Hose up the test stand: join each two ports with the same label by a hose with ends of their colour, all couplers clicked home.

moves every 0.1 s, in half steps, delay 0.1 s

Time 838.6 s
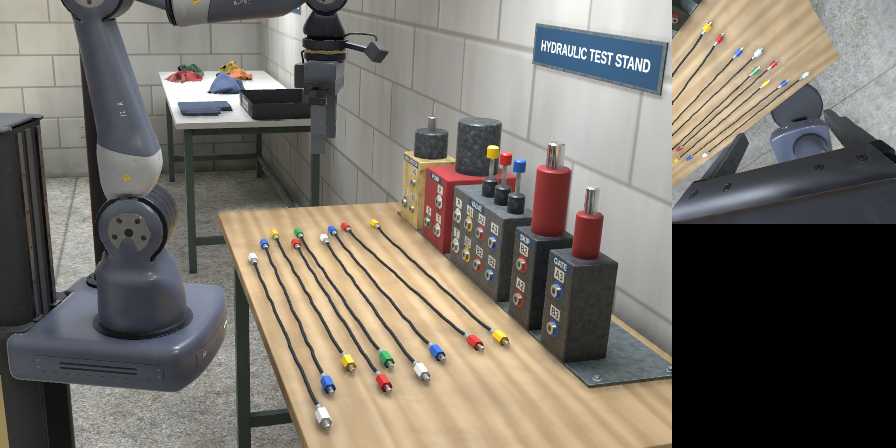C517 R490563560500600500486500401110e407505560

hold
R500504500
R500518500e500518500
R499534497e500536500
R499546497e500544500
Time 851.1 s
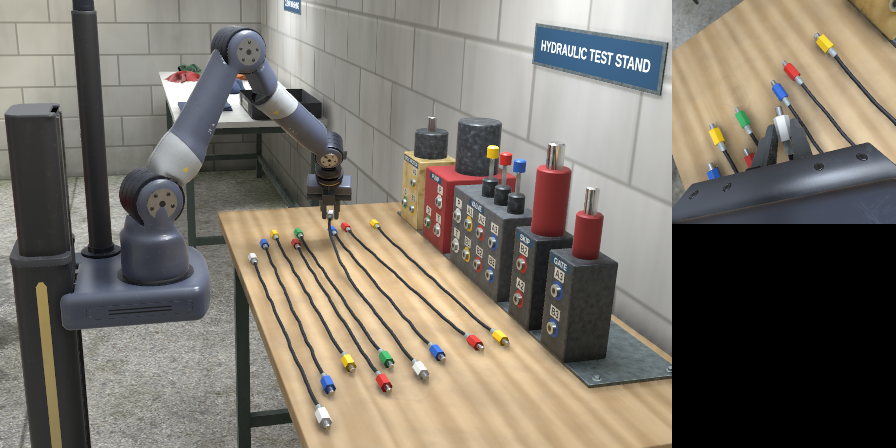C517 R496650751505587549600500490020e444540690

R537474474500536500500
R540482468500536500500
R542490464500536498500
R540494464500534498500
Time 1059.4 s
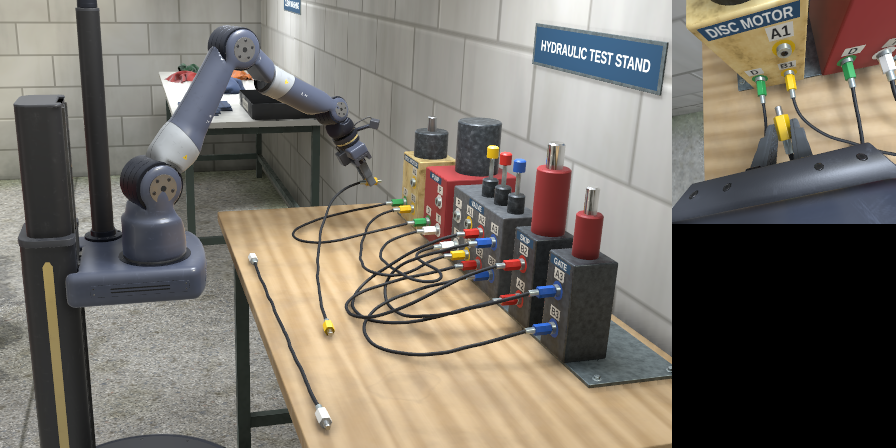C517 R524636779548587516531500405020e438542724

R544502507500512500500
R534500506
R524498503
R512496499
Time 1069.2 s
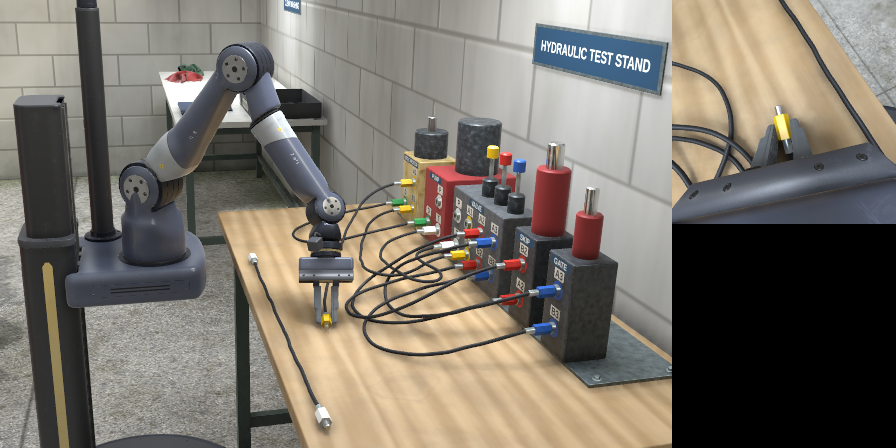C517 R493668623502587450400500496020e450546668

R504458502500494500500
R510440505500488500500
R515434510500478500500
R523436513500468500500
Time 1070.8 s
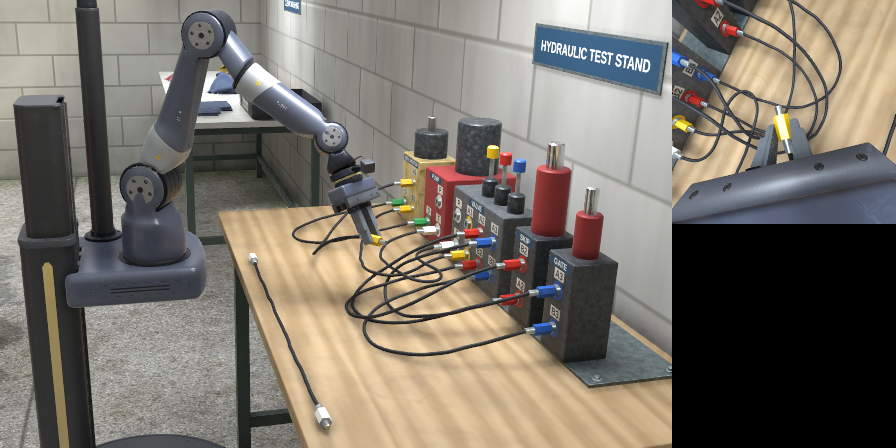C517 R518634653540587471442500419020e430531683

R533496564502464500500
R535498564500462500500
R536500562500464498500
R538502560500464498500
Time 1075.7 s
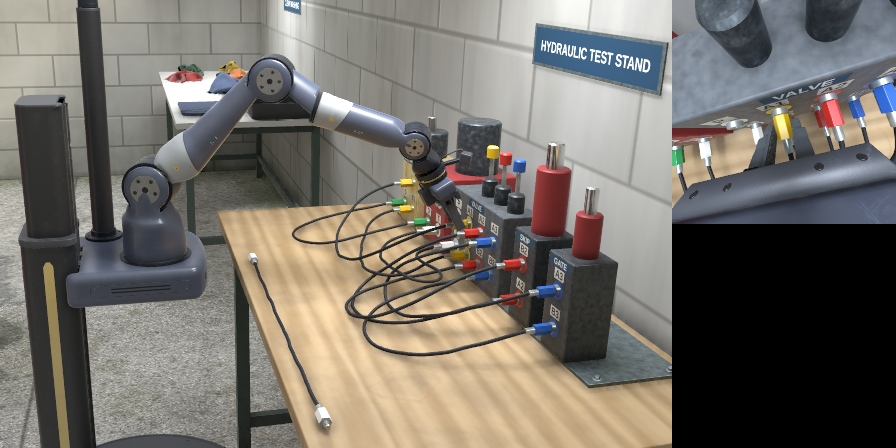C517 R568637689548587512524500403028e462554686

R484476496
R462462494
R440454494
R422464498500490500500
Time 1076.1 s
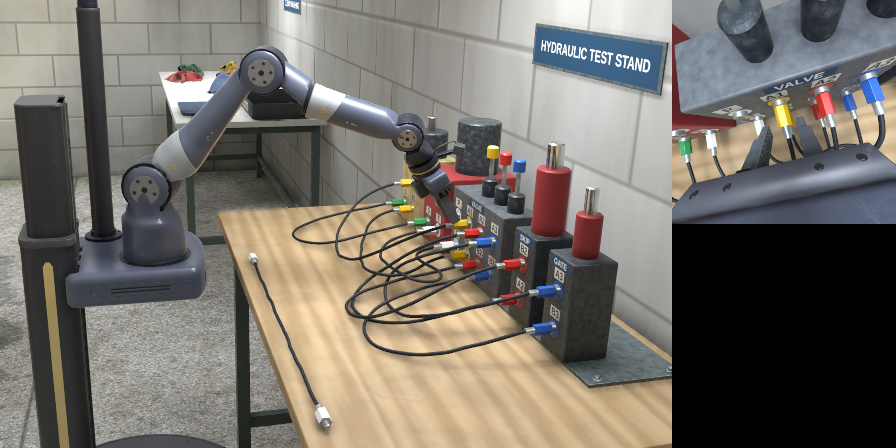C517 R562630688548587512524500403036e458550686

R411484503500480500500
R407496508500472500500
R406502512500468500500
R408508516500464502500
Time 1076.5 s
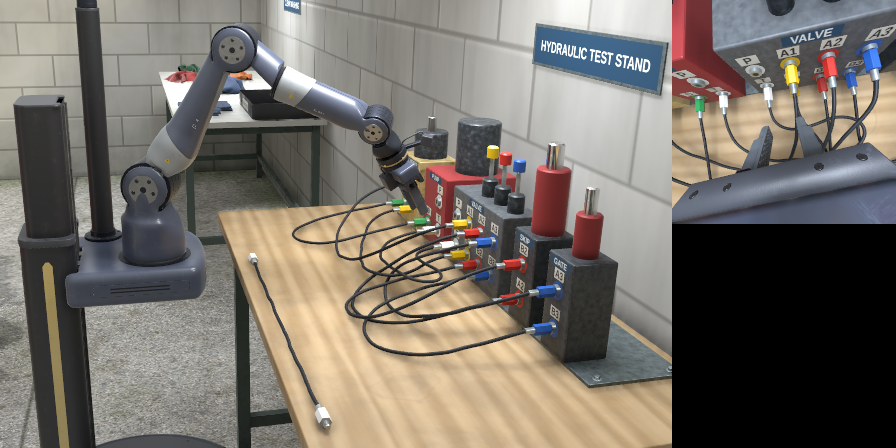C517 R543627690546587520540500408036e444539685

R408510518500464502500
R408512518500464500500
R405514520500462500500
R405514520500462502500
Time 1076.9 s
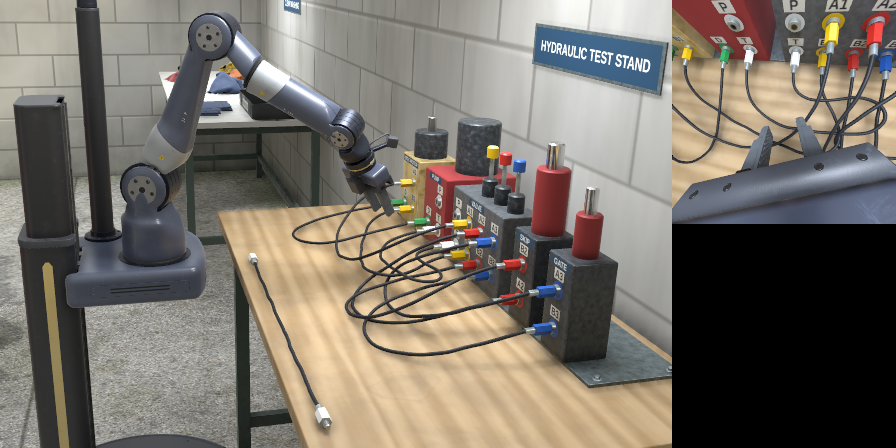C517 R523630694539587531563500422036e433532685

R409514520500464502500
R407516522500464500500
R407516522500464500500
R407518522500464502500
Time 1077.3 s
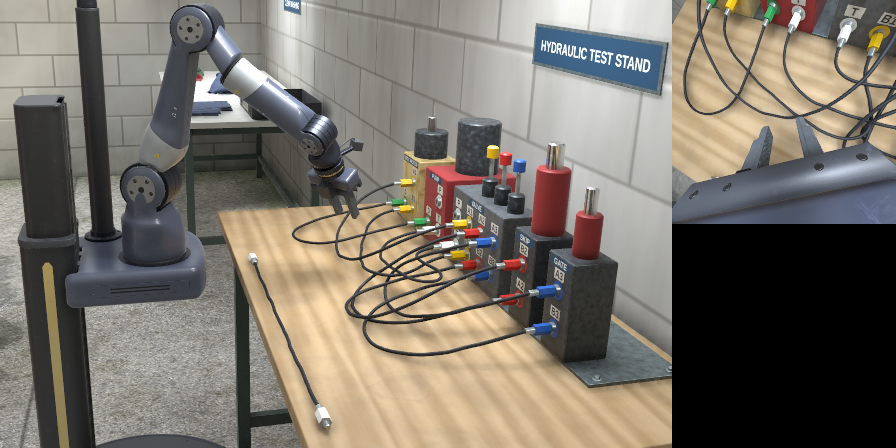C517 R502634699529587541582499443036e423529685

R409520522500464502500
R409520522500464500500
R409522520500464500500
R409524520500462500500
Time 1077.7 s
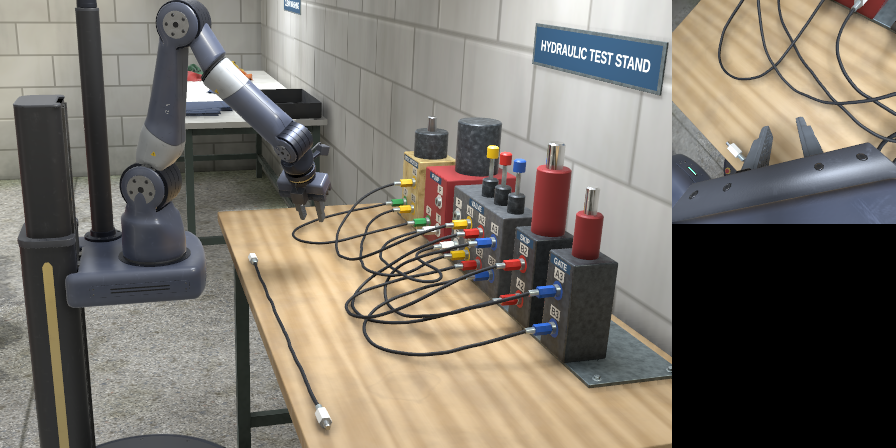C517 R482638704517587547594499467036e416526686

R409526522502462502500
R409530522500464502500
R413534519500464500500
R420540518500464500500
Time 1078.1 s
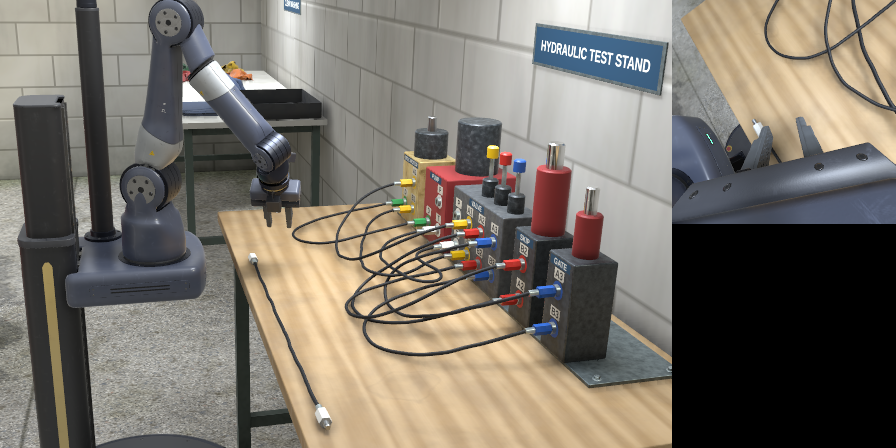C517 R462645708503587550600500495036e412525687

R432544515500466502500
R449544511500470502500
R467538507500476500500
R486524502500486500500
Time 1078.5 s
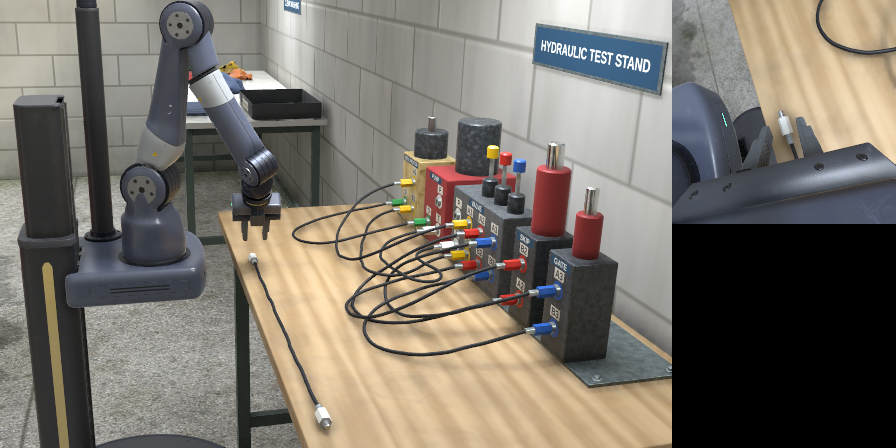C517 R448654711490587549598500519036e418527687

R496512500
hold
R500502500
R500500500
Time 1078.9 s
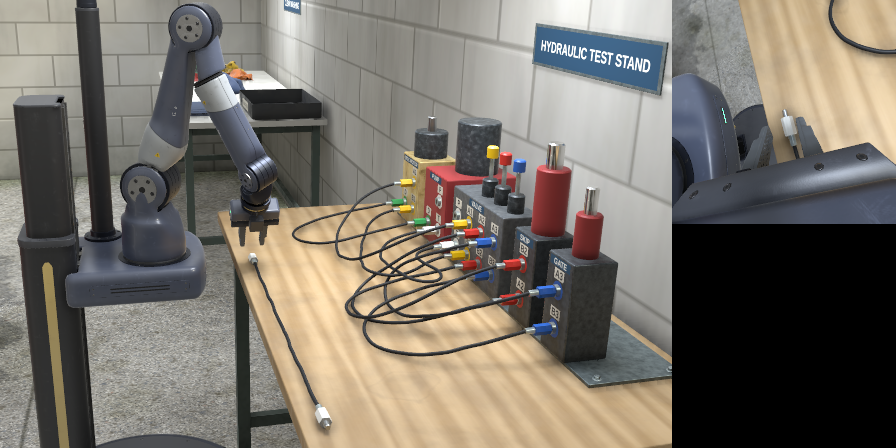C517 R447657712488586549597500523036e422528687

hold
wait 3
R502500498
hold
hold
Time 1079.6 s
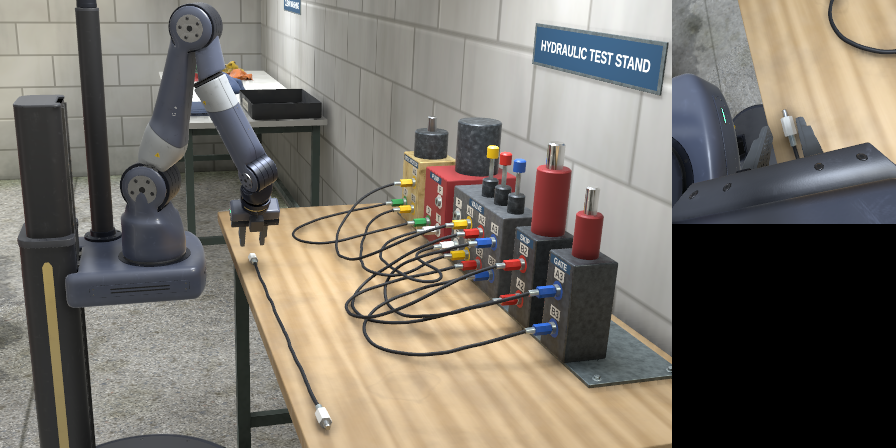C517 R447657712488587549597500523036e423528687

R500500500
hold
R500504500500500500497
R500514502
R500526502
R500534502
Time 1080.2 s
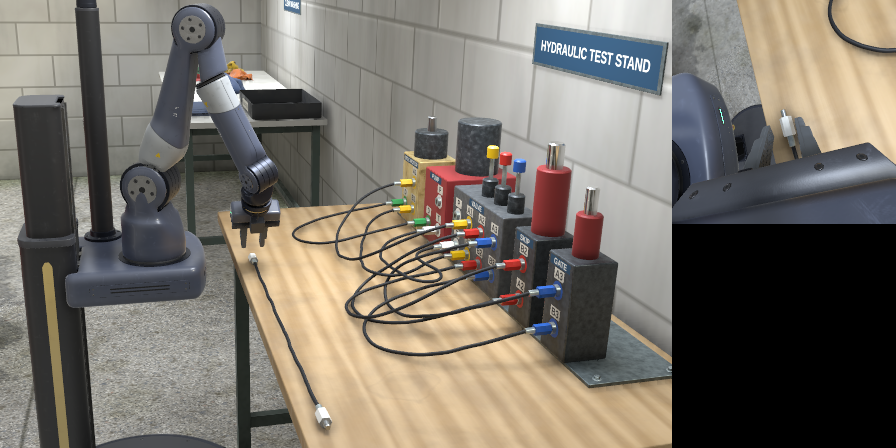C517 R448658712488586549597500523033e425529686

R500536502
R500534502500498500500
R500526500
R500516500
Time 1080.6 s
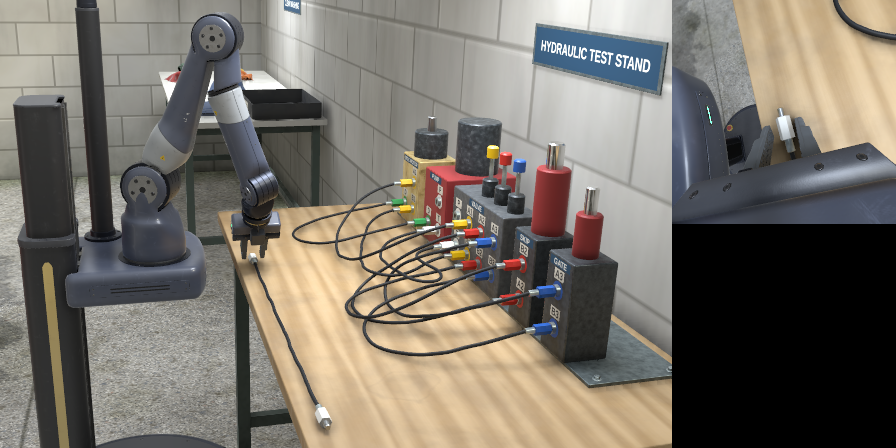C517 R448666712488586549597500524033e435534686

hold
hold
hold
R500500500500500500467
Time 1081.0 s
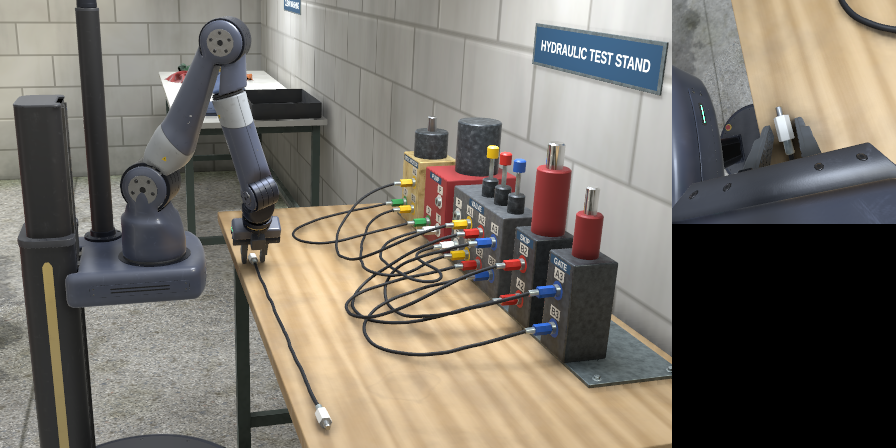C517 R448668713488586549597500524033e438535685

hold
R500502498
hold
hold
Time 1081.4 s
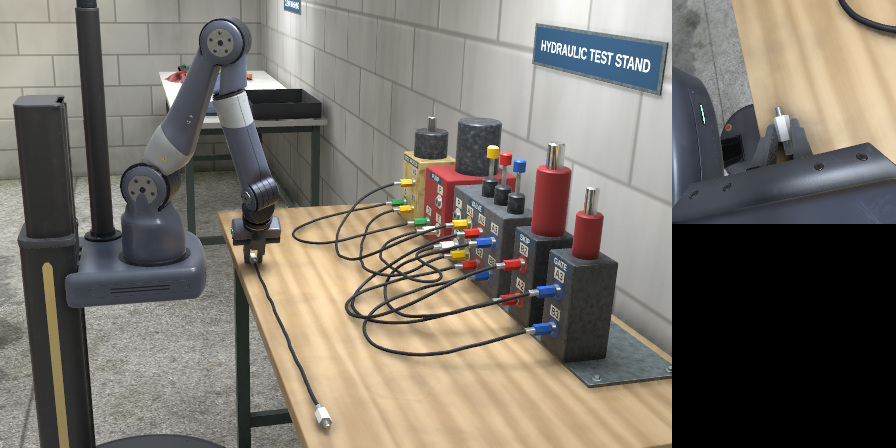C517 R448668712488586549597500524020e438535685

hold
R500492500
R502478500
R508456503500506500500
R517436506500514500500
R529430511500522500500
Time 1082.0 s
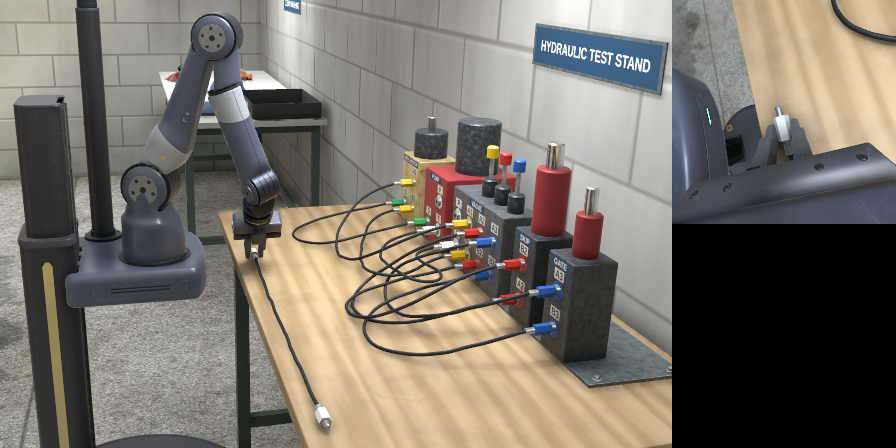C517 R449663713489587549598500522020e431532686

R539432514500530500500
R548440517502534500500
R556446520502536500500
R562454521500536500500
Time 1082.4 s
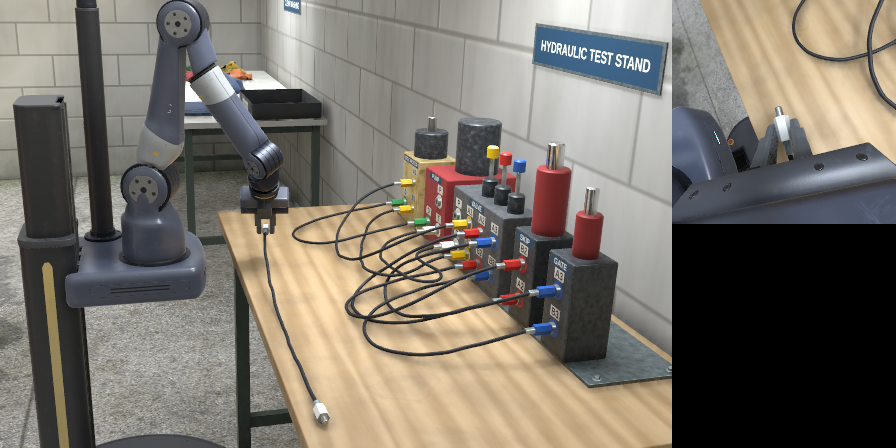C517 R457649716499587550600500501020e414526689

R568458519500536498500
R570464520500536498500
R570468520500536500500
R573474518502536500500
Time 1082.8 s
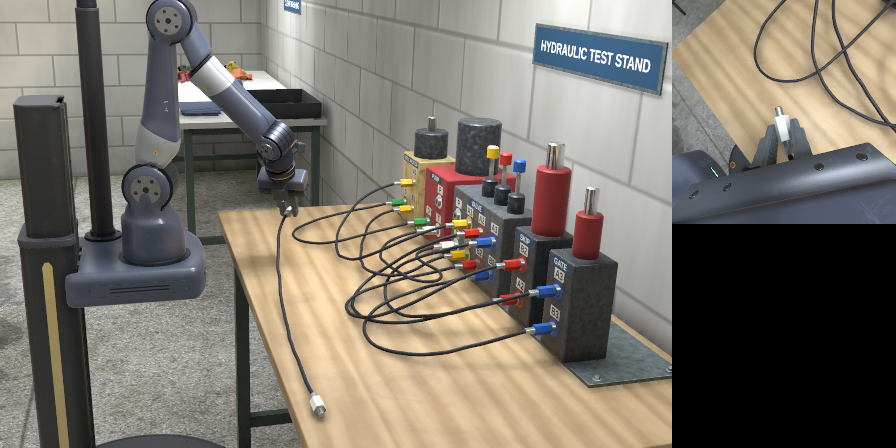C517 R472639720513587548597500474020e409525691

R576480518502536498500
R579484516500536498500
R577486516500536500500
R575490514500536500500
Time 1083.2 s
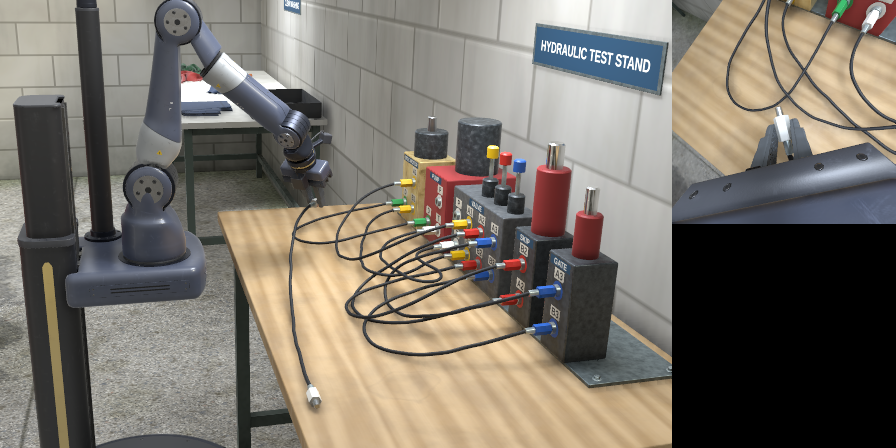C517 R489635725526587543586500449020e413526692

R577494514500536500500
R577498514500536500500
R579500512500536498500
R577502512500536498500
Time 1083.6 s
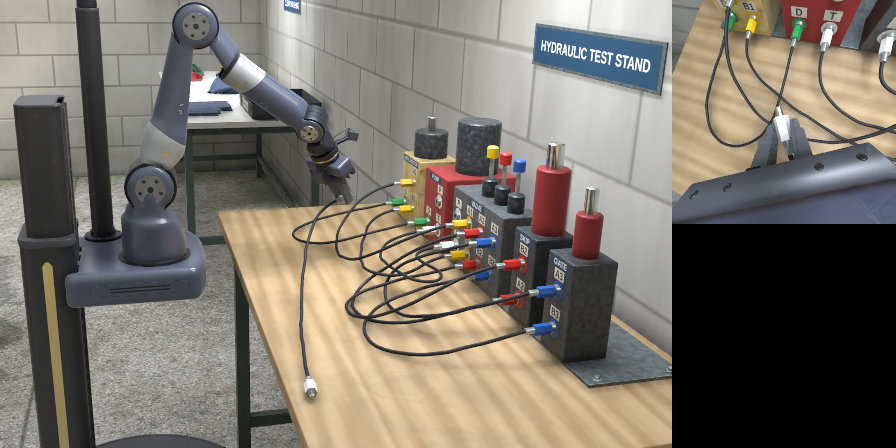C517 R506633728536587534569500427020e422528696

R575504512502536500500
R575508512502536500500
R575508512500536498500
R573506512500536498500
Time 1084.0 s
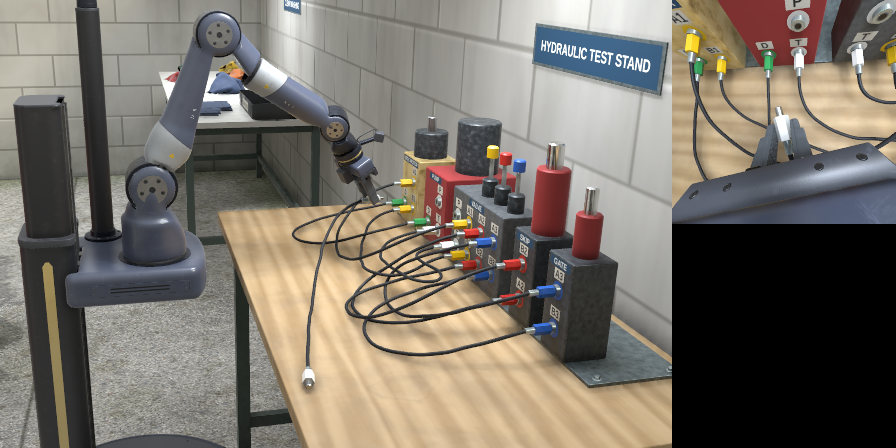C517 R523635731544587523547500412020e433533700

R569506511500534500500
R559504510500522500500
R549502509502512500500
R538500506
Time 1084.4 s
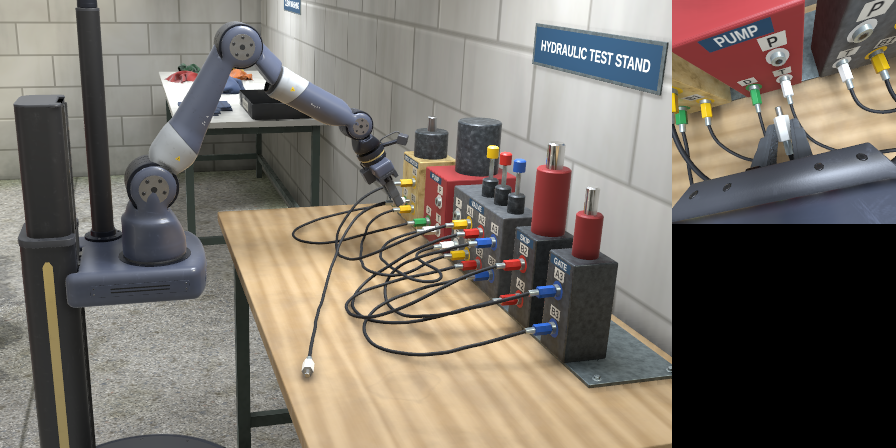C517 R539636734548587512526499403020e443540705

R526498505
R514498503
R506498501
hold
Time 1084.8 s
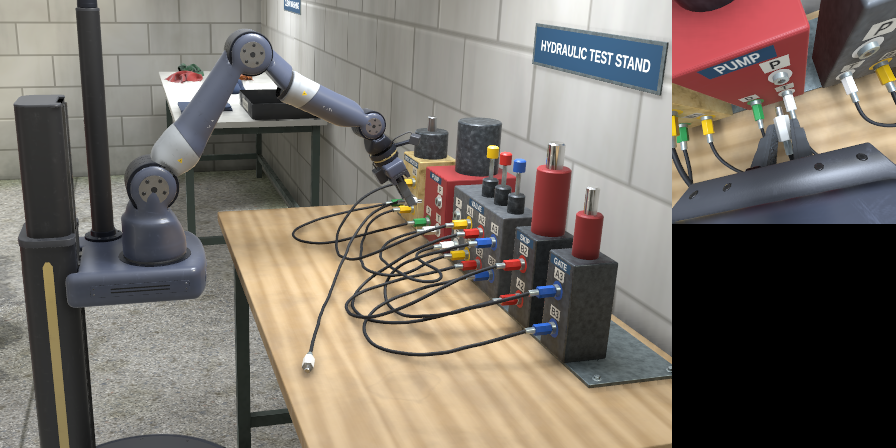C517 R545637735548587512523500403020e448543707

hold
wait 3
R496498498
hold
hold
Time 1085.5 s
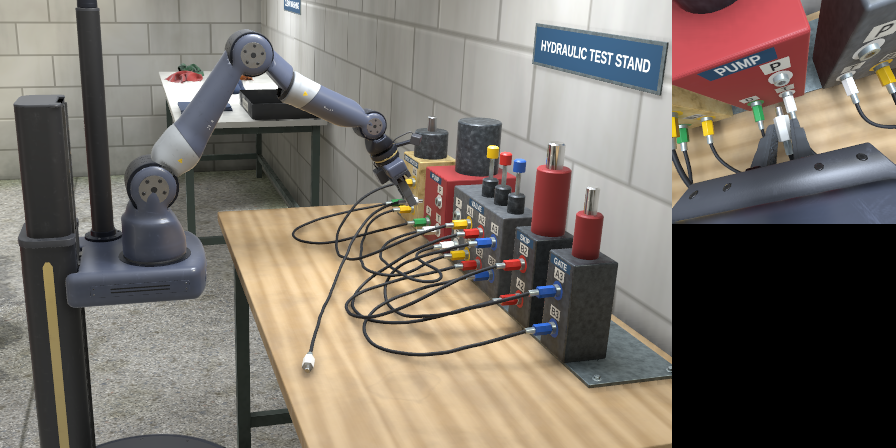C517 R545637735548587512524500403020e448543707

hold
R507496495
R515498490
R519500488
R523498490498502500500
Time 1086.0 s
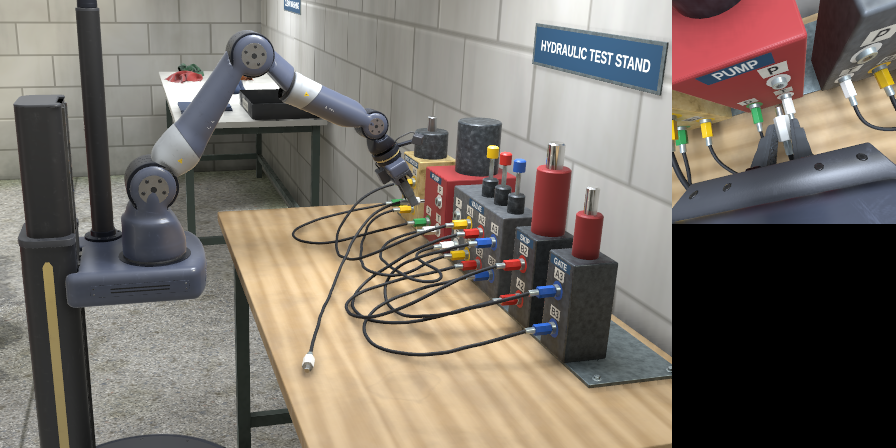C517 R547637734548587512524500403020e449544706

R521498494
R520498498500500500500
R520498502
R522498504
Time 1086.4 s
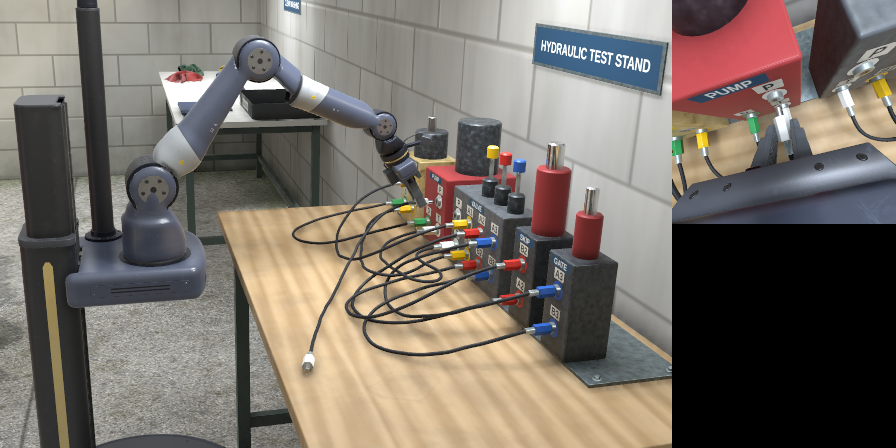C517 R552637733548587511523500403020e452547706

R524496505500500498500
R528496505
R534496506500500496500
R537496508503500492500
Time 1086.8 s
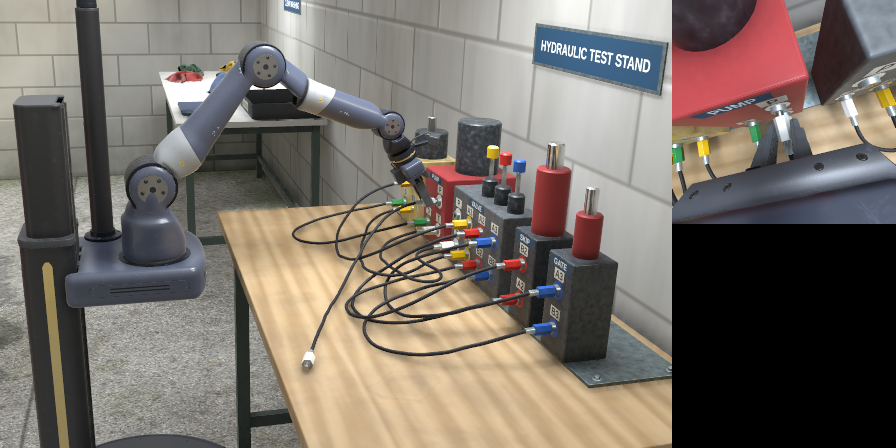C517 R557636734547587511523499403020e456550707

R537496508
R532496505
hold
R528496505
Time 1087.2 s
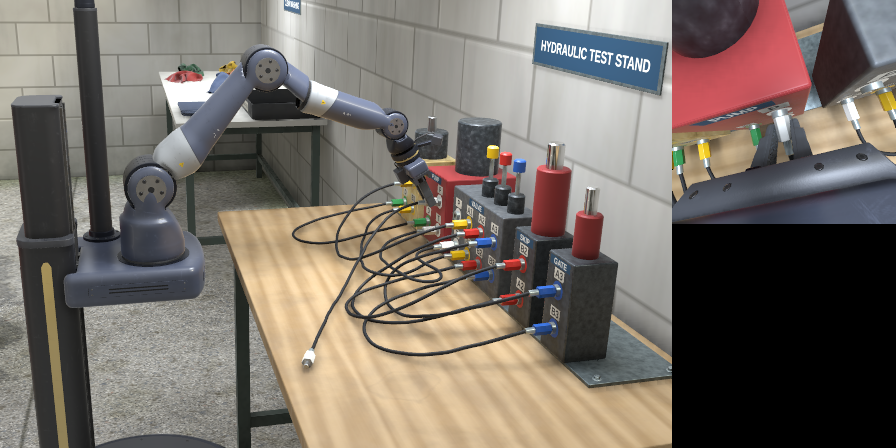C517 R558637735547588511524500403020e457552708

R512496501501502494500
R494498497500502496500
R492498495
hold
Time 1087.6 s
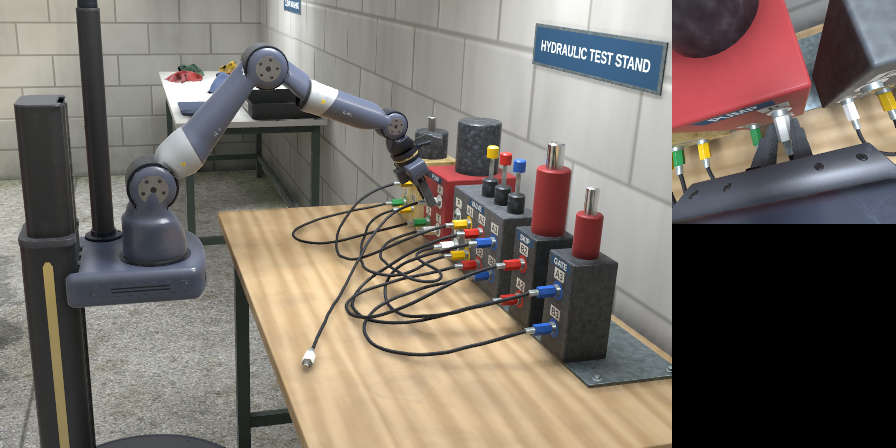C517 R558637735548587511523500403020e456550707

hold
R496498498500500500516
R496496498
R492484497
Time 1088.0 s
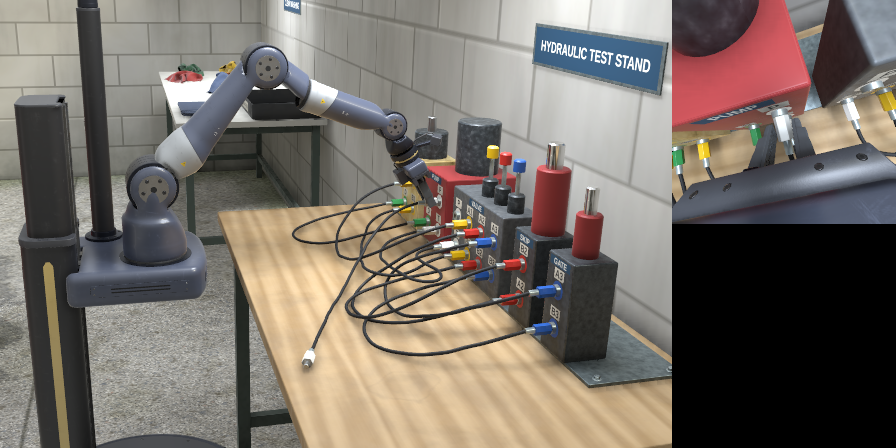C517 R558637735548587511524500403029e456550707

R485472492
R462456478
R442444460500504500500
R434454437500512500500
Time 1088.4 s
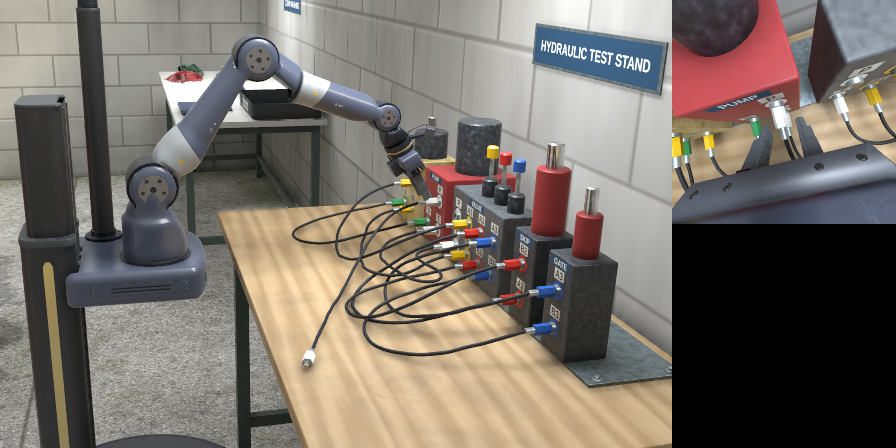C517 R552629731548587511523500403036e451546706

R435476417500520500500
R440492403500528500500
R444498400500536500500
R449504398500538500500
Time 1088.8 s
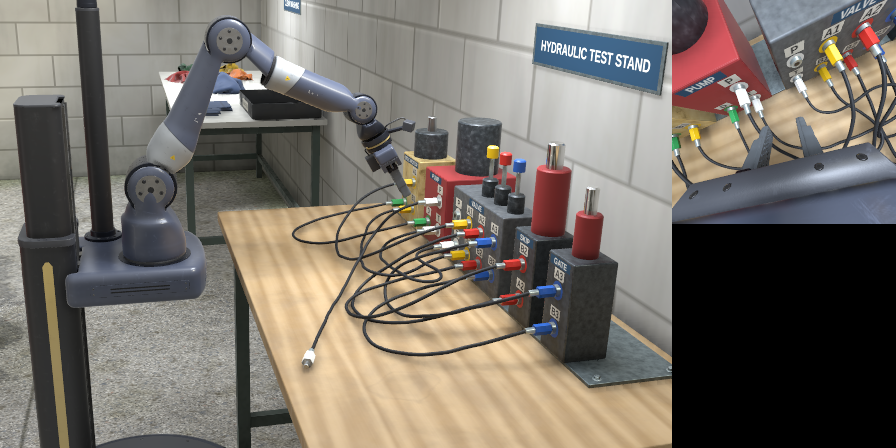C517 R538625713550587503506500400036e438535699

R451506398500538500500
R453508396500538500500
R455510395500538500500
R457512395500538502500
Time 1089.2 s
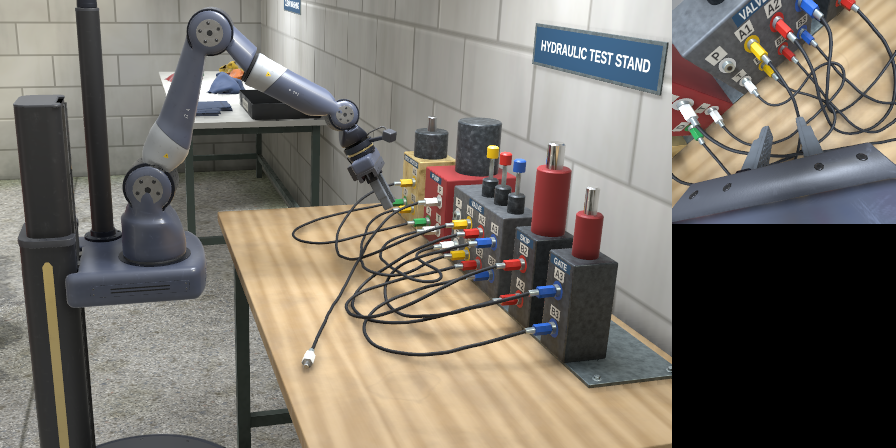C517 R528627690549587489477500403036e429531693

R457512393498540502500
R457514393498540500500
R457516395500538500500
R459514397500538500500
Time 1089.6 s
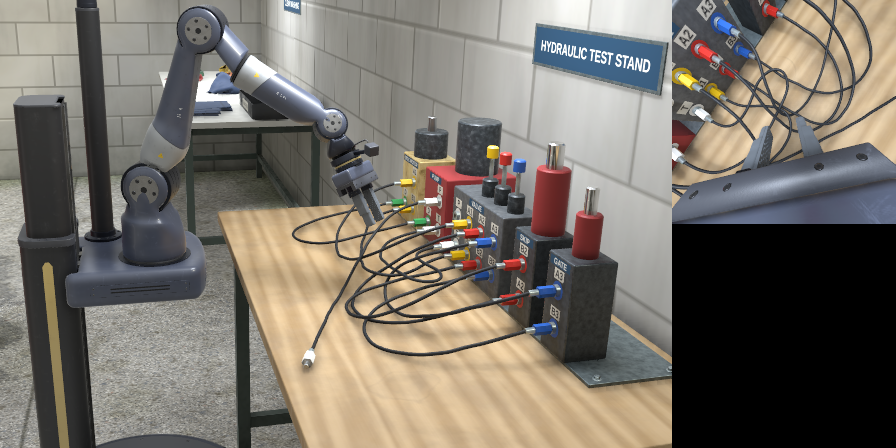C517 R518630667543587475449500414036e426529688

R459514395498538500500
R459516393498538502500
R459518397500538502500
R459520397500538500500
